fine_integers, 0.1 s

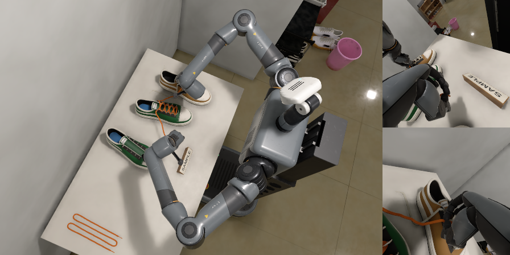R 489 -167 101, 0 -3 -100, 57 -82 2, 0, tips 18 40 107, 24 50 108, 6 45 63, -14 43 56. L 410 145 122, 10 12 -99, 21 97 14, 0, tips 15 -40 108, 24 -49 109, 6 -45 64, -14 -43 56. Base. Camera 324 526 1452, 3 -35 -93, -92 -38 11
48927,-16728,10125,29722,9255,-152,0,1769,3982,10710,2421,5011,10831,560,4471,6340,-1359,4317,5626,41011,14507,12240,3368,30309,1979,0,1545,-3964,10776,2413,-4941,10885,560,-4479,6379,-1360,-4321,5602,0,0,0

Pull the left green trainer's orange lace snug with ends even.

48374,-13804,7410,30617,6535,-121,0,1851,4543,10446,2431,4460,10487,560,4450,6400,-1337,4257,5662,39460,10735,10916,1107,30724,1383,13,1772,-4392,10583,2413,-4431,10555,560,-4503,6443,-1349,-4277,5640,-3,0,-2
